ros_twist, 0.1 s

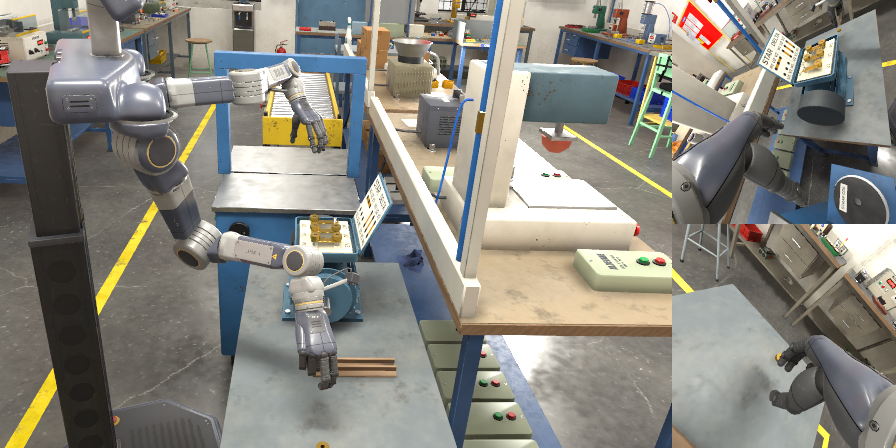R 369 -484 853, 0 1 -100, -7 -100 -1, 38, tips 15 21 125, 24 74 125, 6 73 125, -10 40 66, -21 40 59. L 593 299 1093, 0 0 -100, -34 94 0, 96, tips 15 12 123, 21 -106 124, 4 -106 125, -13 -107 122, -28 -104 102. Base. Camera 10 -1350 1631, 36 83 -42, 93 -37 5

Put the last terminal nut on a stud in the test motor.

right_twist: {linear: {x: -0.057, y: -0.194, z: -0.112}, angular: {x: -0.02, y: -0.02, z: -0.18}}
right_gripper: {position: 0.038}
right_thumb: {thumb_x: 0.000, thumb_y: 0.000, thumb_z: 0.000}
right_index: {index_x: 0.000, index_y: 0.000, index_z: 0.000}
right_middle: {middle_x: 0.000, middle_y: 0.000, middle_z: 0.000}
right_ring: {ring_x: 0.000, ring_y: 0.000, ring_z: 0.000}
right_little: {little_x: 0.000, little_y: 0.000, little_z: 0.000}
left_twist: {linear: {x: 0.000, y: 0.000, z: 0.000}, angular: {x: 0.00, y: 0.00, z: 0.00}}
left_gripper: {position: 0.096}
left_thumb: {thumb_x: 0.000, thumb_y: 0.000, thumb_z: 0.000}
left_index: {index_x: 0.000, index_y: 0.000, index_z: 0.000}
left_middle: {middle_x: 0.000, middle_y: 0.000, middle_z: 0.000}
left_ring: {ring_x: 0.000, ring_y: 0.000, ring_z: 0.000}
left_little: {little_x: 0.000, little_y: 0.000, little_z: 0.000}
cmd_vel: {linear: {x: 0.000, y: 0.000}, angular: {z: 0.00}}
